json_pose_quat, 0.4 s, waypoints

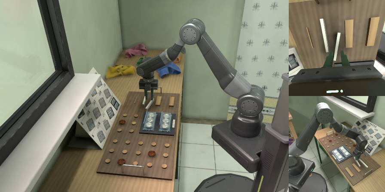R 549 309 74, -1 0 -100, -58 -82 0, 24. Base. Camera -664 884 938, 77 -35 -53, -44 -90 -5
{"arm": {"position": [0.549, 0.309, 0.074], "rotation": [0.001, 0.953, -0.302, -0.003], "gripper": 0.024}, "base": [0.000, 0.000, 0.000]}

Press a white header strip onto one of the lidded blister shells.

{"arm": {"position": [0.611, 0.312, 0.057], "rotation": [0.000, 0.953, -0.302, 0.000]}}
